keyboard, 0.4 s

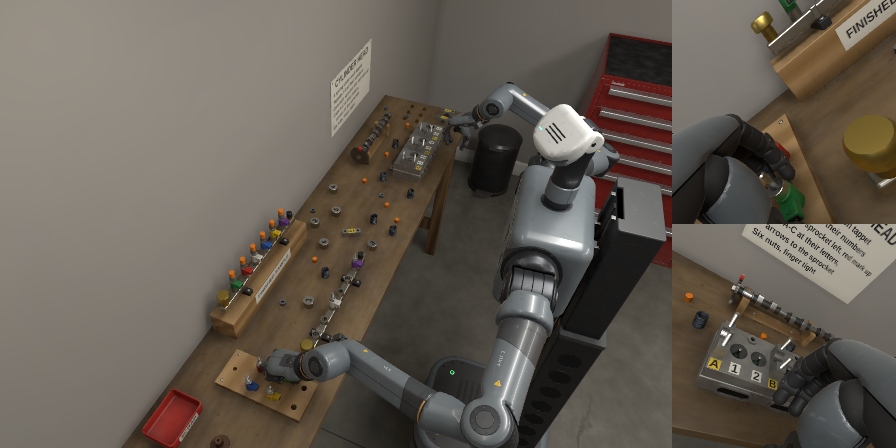R 412 1034 1433, -1 100 -1, -71 0 70, 36, tips 17 21 123, 26 73 125, 6 73 124, -13 40 66. L -133 1155 623, -11 99 5, 91 12 -38, 39, tips 17 -19 124, 26 -74 125, 6 -74 125, -13 -40 67. Base. Camera 1194, 0 71 71, 100 0 0

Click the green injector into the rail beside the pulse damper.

L> x12 index -1 7 0 middle 0 8 0
